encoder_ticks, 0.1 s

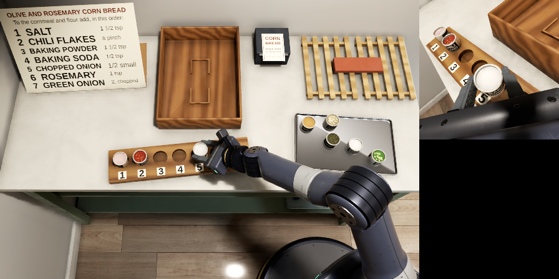R joints -11 46 87 110 13 60, 675 166 89, 70 35 -62, 45 -89 0, 44. Torso joints 512. Base. Camera 319 375 1202, 31 -21 -93, -57 -82 0
1927,2574,3042,3295,2200,2730,44,512,0,0,2048

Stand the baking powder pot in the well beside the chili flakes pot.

1895,2628,2934,3051,2206,2968,34,512,0,0,2048
